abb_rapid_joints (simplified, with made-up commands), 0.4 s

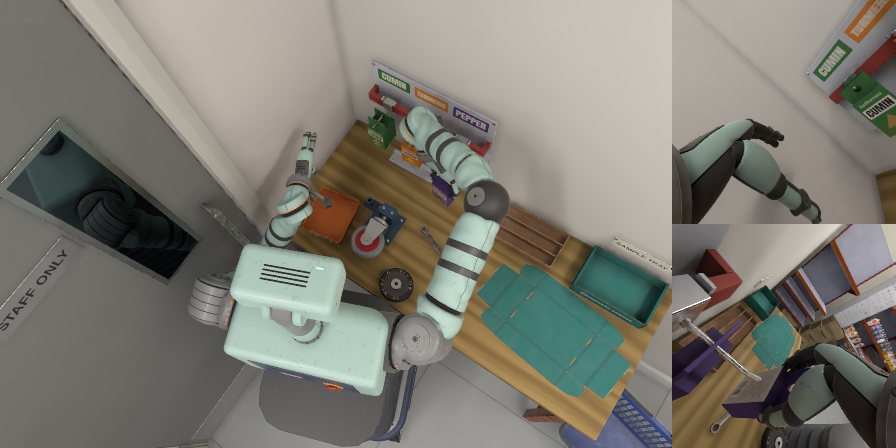R joints 107 42 -109 77 -113 135 -64, 468 -208 1097, -12 7 -99, -54 -84 1, 51, tips 13 8 104, 18 71 105, 3 72 105. L joints 23 9 -21 131 2 -96 59, 490 149 1123, 64 9 -76, -76 -11 -65, 81, tips 13 10 103, 18 -89 104, 3 -90 105. Torso joints 337. Base. Camera -110 -254 2406, 30 21 -93, 23 -96 -15
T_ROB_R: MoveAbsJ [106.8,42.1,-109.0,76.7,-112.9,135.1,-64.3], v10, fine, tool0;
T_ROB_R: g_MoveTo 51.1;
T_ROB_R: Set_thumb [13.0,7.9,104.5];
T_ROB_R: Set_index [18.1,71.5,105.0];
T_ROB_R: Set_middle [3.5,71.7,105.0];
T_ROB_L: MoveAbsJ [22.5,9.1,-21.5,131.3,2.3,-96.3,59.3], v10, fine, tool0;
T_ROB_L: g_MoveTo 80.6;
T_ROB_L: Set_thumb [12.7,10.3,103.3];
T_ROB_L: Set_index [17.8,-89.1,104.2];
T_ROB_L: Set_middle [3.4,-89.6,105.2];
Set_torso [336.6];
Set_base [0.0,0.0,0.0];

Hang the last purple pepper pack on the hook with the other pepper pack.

T_ROB_R: MoveAbsJ [108.3,37.2,-111.4,71.9,-114.9,132.2,-73.5], v80, fine, tool0;
T_ROB_R: g_MoveTo 36.1;
T_ROB_R: Set_thumb [13.7,19.1,103.9];
T_ROB_R: Set_index [17.6,65.0,105.1];
T_ROB_R: Set_middle [4.0,67.0,104.6];
T_ROB_L: Set_index [17.8,-89.0,104.3];
T_ROB_L: Set_middle [3.4,-89.5,105.3];
Set_base [-0.2,-0.1,0.0];
